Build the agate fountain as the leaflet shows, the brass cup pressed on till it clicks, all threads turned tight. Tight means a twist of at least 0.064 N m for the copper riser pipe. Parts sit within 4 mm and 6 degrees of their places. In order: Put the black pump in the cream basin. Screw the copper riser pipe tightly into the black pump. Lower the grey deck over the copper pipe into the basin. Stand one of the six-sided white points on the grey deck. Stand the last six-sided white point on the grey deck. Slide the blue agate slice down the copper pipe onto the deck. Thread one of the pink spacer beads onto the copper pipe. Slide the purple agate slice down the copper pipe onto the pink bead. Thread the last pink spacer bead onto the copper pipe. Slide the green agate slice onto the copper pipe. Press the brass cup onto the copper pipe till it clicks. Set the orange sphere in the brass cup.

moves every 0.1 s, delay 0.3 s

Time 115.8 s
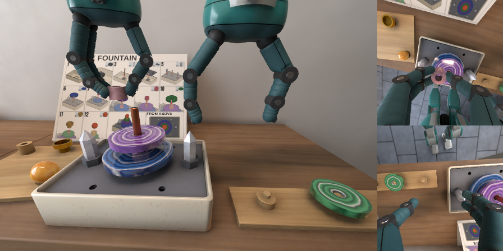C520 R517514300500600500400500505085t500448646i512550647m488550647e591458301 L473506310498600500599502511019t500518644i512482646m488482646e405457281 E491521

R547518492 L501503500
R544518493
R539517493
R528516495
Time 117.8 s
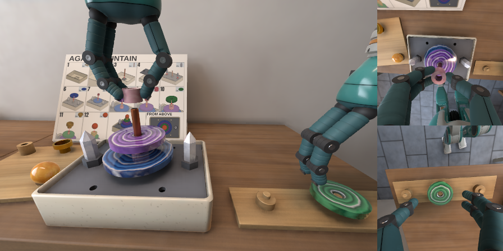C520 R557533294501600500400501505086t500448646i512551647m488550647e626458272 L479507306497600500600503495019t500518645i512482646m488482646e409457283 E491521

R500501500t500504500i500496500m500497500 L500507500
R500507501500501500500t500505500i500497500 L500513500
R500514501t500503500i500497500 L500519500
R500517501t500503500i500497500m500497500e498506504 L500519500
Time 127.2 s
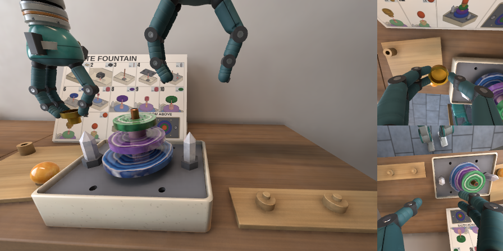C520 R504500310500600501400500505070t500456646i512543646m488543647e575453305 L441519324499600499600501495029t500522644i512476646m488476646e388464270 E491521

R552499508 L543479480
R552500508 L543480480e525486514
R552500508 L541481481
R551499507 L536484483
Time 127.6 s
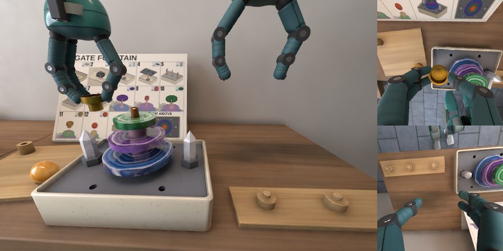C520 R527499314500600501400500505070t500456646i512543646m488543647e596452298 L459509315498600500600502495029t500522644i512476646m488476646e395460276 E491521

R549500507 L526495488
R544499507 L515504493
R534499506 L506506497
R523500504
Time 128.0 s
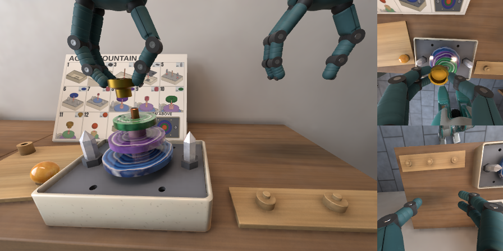C520 R550499317501600501400500505070t500456646i512543646m488543647e614452285 L476502307498600500600502495029t500522644i512476646m488476646e406455282 E491521

R512500502
hold
Lt500470486
hold
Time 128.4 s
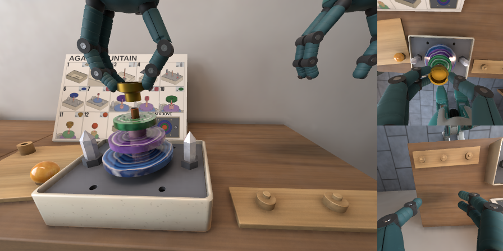C520 R564499319501600501400501505070t500456646i512543646m488543647e622451275 L479504306498600500600502495029t500522644i512476646m488476646e409456283 E491521

L500500500
hold
L500500500500500501500
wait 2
L500503500i500527489m500527489
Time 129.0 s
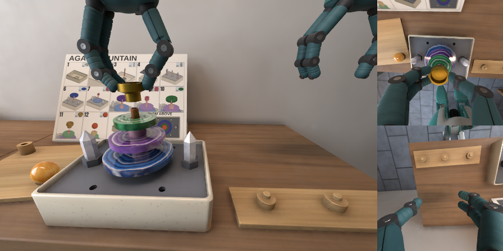C520 R564499319501600501400501505070t500456646i512543646m488543647e622451274 L479504306498600500600502495029t500523644i512476646m488477646e409456283 E491521

L500507499500500501500
L500507499t500471487
L500505500500500501500
L500505500
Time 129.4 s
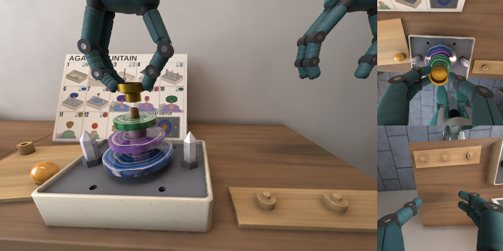C520 R564499319501600501400501505070t500456646i512543646m488543647e622451274 L479504306497600500600503495029t500523644i512476646m488476646e409456283 E491521

L500505500
L500506500
L500507500
L500508500
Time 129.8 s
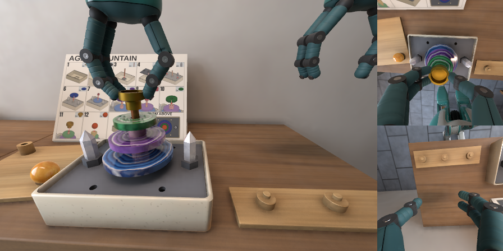C520 R564499319501600501400501505070t500456646i512543646m488543647e622451274 L479507306495600499600504495029t500523644i512476646m488477646e410457284 E491521

L500508500
L500511500
L500514500
L499516500t500468484i500526490m500525490
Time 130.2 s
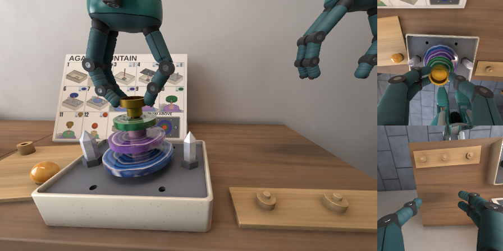C520 R564499319501600501400501505070t500456646i512543646m488543647e622451274 L479510306496600500600504495029t500523644i512477646m488477646e410458284 E491521

L499518500
L499517500t500467483i500527489m500526490
L499515500t500467483i500529489m500528490
L499510500t500467483m500529489
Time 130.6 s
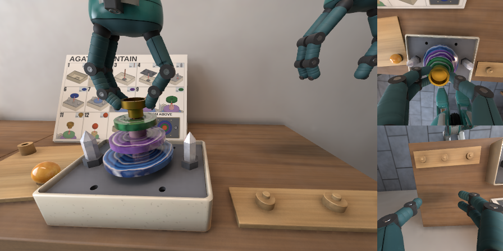C521 R566499316501600501400501507070t500456646i512543646m488543647e624450271 L481511304496600500600504494029t500523644i512477646m488477645e412459283 E491521

L498504500
L499499500
L499495500
L499493500
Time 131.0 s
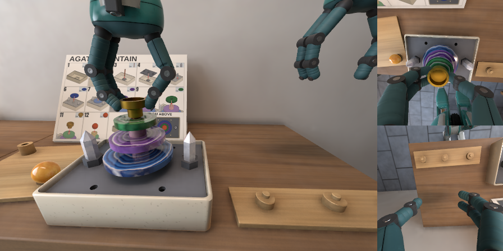C521 R566499316501600501400501507070t500456646i512543646m488543647e624451271 L481511305496600500600504493028t500521643i512476646m488476645e412459283 E491521

L500493500
L500495500
hold
hold
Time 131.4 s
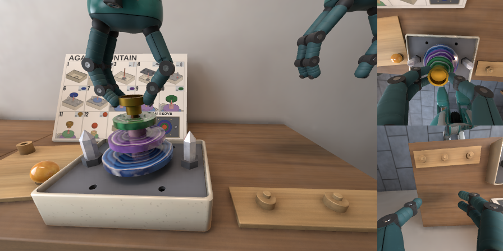C520 R564499319501600501400501505070t500456646i512543646m488543647e622451274 L479509306495600499600504495029t500522644i512476646m488476646e410458284 E491521

hold
L500499500
L500501500
L500502500
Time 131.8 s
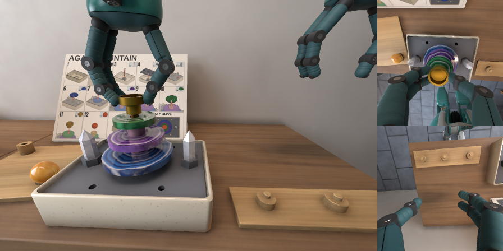C520 R564499319501600501400501505070t500456646i512543646m488543647e622451274 L479509306496600499600504495029t500522644i512476646m488476646e410458284 E491521

L500504499
hold
hold
L500501500
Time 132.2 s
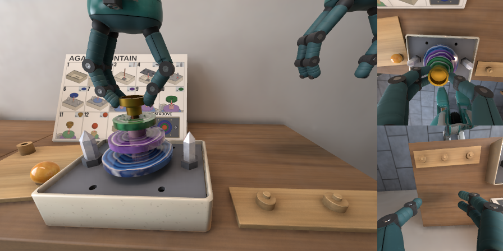C520 R564499319501600501400501505070t500456646i512543646m488543647e622451274 L479510306496600500600504495029t500522644i512476646m488476646e410459284 E491521

hold
Lt500475489i500522492m500522493
Lt500491497i500508498m500508498
Lt500501500i500499500m500499500
Lt500502500i500498500m500498500
Lt500503500i500497500m500497500
Lt500503500i500497500m500497500
hold
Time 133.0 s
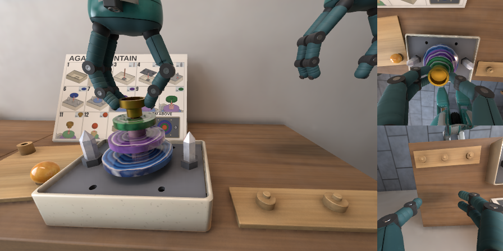C520 R564499319501600501400501505070t500456646i512543646m488543647e622451274 L479511306496600500600504495032t500524644i512474647m488474646e410459284 E491521

Lt500502500i500498500
Lt500503501
Lt500503501m500499500
Lt500503501
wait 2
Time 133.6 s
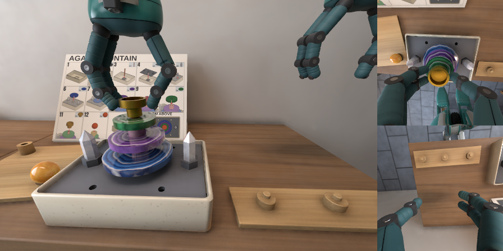C520 R564499319501600501400501505070t500456646i512543646m488543647e622451274 L479511306496600499600504495041t500529645i512470647m488471646e410459284 E491521

L500490500t500508500i500492500m500492500
L500479500
L500469500
L498464500e501471495
L491467500500496500500e493468490
L481478500500492499500e485480488
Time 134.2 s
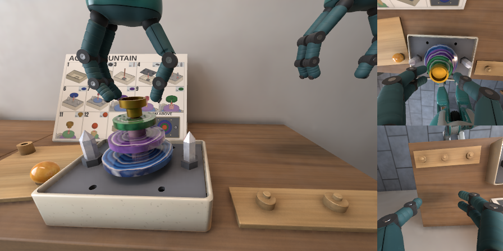C520 R564499319501600501400501505070t500456646i512543646m488543647e622451274 L479506306496600500600504495053t500536645i512465647m488465646e410457284 E491521

Re500498499 L470502500500487499500
L463522501500483499500
L461532501500483499500
L462535500500483499500
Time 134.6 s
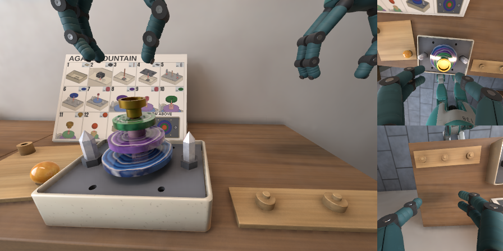C520 R564499319501600501400501505070t500456646i512543646m488543647e622451274 L474493306496600499600504501058t500538645i512463647m488463646e407446280 E491521

L462534500500483500500
L462534500501483500500
L462534501501483499500
L462533500500484499500
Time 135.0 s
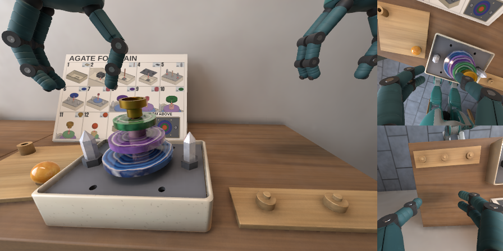C520 R564499319501600501400501505070t500456646i512543646m488543647e623450274 L458505306498600499597502526058t500538645i512463647m488463646e393452272 E491521

L466532500500485500500
L472530500501487500500
L483526501501492500500
L493519500
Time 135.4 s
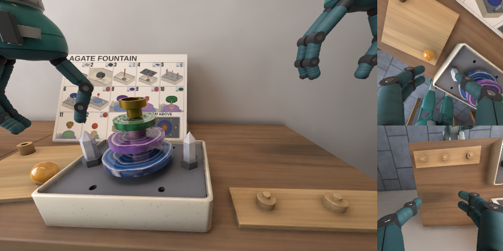C520 R564499319501600501400501505070t500456646i512543646m488543647e622450274 L442520307499600499587501550058t500538645i512463647m488463646e381459263 E491521

L498510500
L500504500500500500500
L500501500
hold
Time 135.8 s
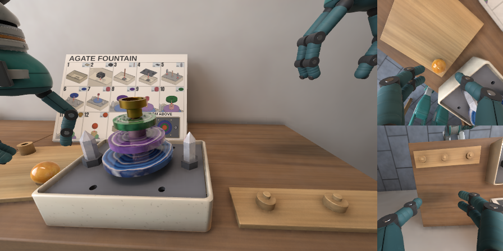C520 R564499319501600501400501505070t500456646i512543646m488543647e622450274 L434531307500600499580500560058t500538645i512463647m488463646e377464258 E491521

hold
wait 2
L500507500t500499500i500501500m500501500
L499514499t500495500i500504500m500504500
L499517499t500499500i500501500m500501500
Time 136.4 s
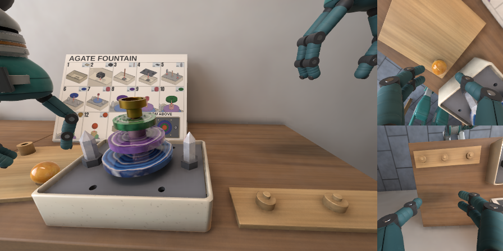C520 R564499319501600501400501505070t500456646i512543646m488543647e622450274 L433532307500600499580500560058t500538645i512463647m488463646e377464258 E491521

L500517500t500495500i500504500m500504500
L500516500t500499500i500502500m500502500
L500513500t500496500i500503500m500503500
L500508499t500501500i500501500m500501500
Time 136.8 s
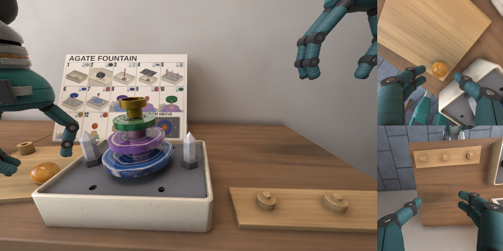C520 R564499319501600501400501505070t500456646i512543646m488543647e622450274 L433537307500600499580501560054t500535645i512465647m488465646e377466258 E491521

hold
L500500500
Lt500496500i500504500m500504500
Lt500489500i500512500m500512500
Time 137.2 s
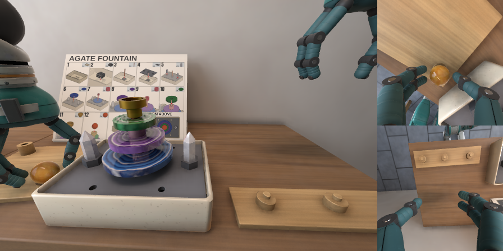C520 R564499319501600501400501505070t500456646i512543646m488543647e622450274 L433543306500600499580500560049t500533645i512467647m488467646e377469259 E491521

Lt500488500i500512500
Lt500499500i500502500m500501500
Lt500496499i500502499m500502499
Lt500492497i500506498m500506498
Lt500489497i500508498m500508498
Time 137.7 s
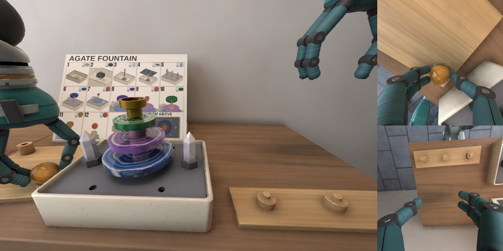C520 R564499319501600501400501505070t500456646i512543646m488543647e622450274 L433543306500600500580500560034t500527645i512475647m488475647e377469259 E491521

Lt500491497
Lt500490497i500508498m500508498
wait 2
L500490500
L501479500
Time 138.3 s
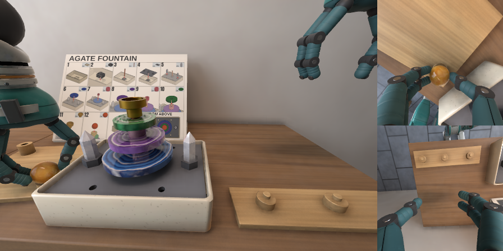C520 R564499319501600501400501505070t500456646i512543646m488543647e622450274 L433543306500600500580500560033t500525645i512476646m488475646e377469259 E491521

L503469500
L505464500500501500500
L512462500500505500500
L520463500499509500500
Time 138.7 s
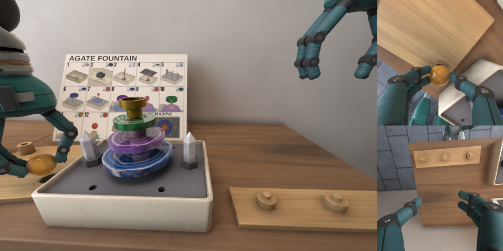C520 R564499319501600501400501505070t500456646i512543646m488543647e622450274 L433537306500600500580500560033t500525645i512476646m488475646e377467258 E491521

L530466500499514500500
L537468500500517500500
L540470500500518500500
L541470500500518500500
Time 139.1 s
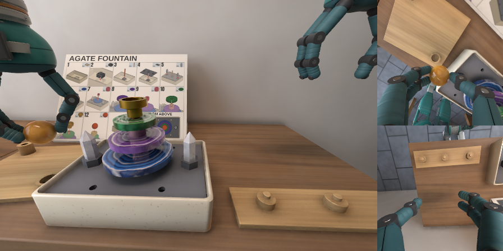C520 R564499319501600501400501505070t500456646i512543646m488543647e622450274 L440521306500600499585501552033t500525645i512476646m488475646e379461260 E491521

L541471500500518500500e530485523
L540471500500518500500e531484521
L539472500500517500500e532486519
L537475500500516500500e530488516
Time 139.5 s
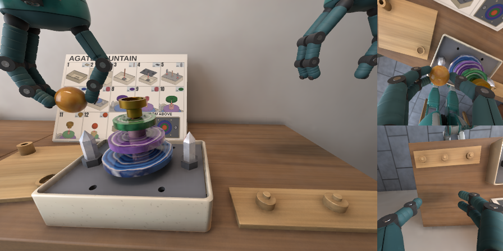C520 R564499319501600501400501505070t500456646i512543646m488543647e622450274 L457507306499600500596501527033t500525645i512476646m488475646e389456270 E491521

L530488500500513500500
L522502500500510500500
L512511501500506500500
L505515500
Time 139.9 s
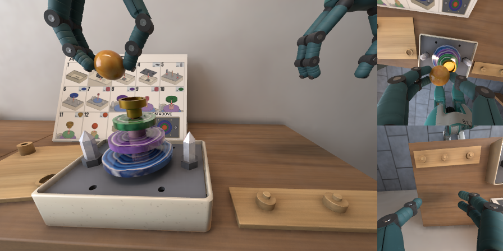C520 R564499319501600501400501505070t500456646i512543646m488543647e622450274 L474496306499600500600501502033t500525645i512476646m488476646e403450279 E491521

L501511500
hold
hold
hold
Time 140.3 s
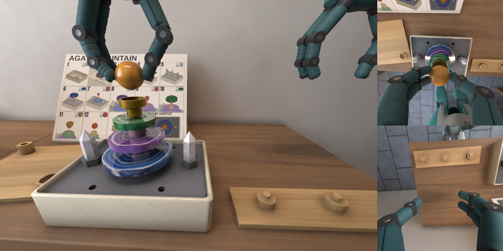C520 R564499319501600501400501505070t500456646i512543646m488543647e622450274 L479501306499600500600501494033t500525645i512476646m488476646e409452282 E491521

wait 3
L500505500500500499500
L499510499
L499511499500500499500
L500508500
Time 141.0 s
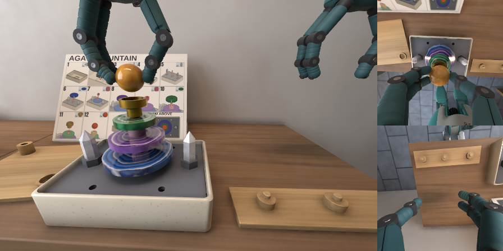C520 R564499319501600501400501505070t500456646i512543646m488543647e622450274 L479501306499600500600501495033t500525645i512476646m488475646e408452282 E491521

hold
L500501500
hold
hold
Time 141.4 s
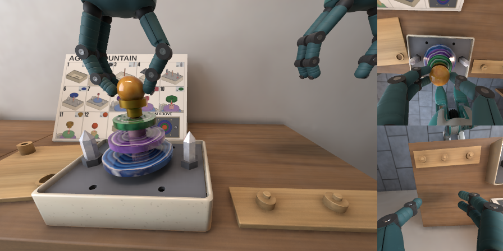C520 R564499319501600501400501505070t500456646i512543646m488543647e622450274 L478506306500600500600500495033t500525645i512476646m488475646e407455282 E491521

L500500500t500495499i500504499m500504499
Lt500499500i500501500m500501500
Lt500502500i500498500m500498500
Lt500503500i500497500m500497500
Lt500503500i500496500m500496500
hold
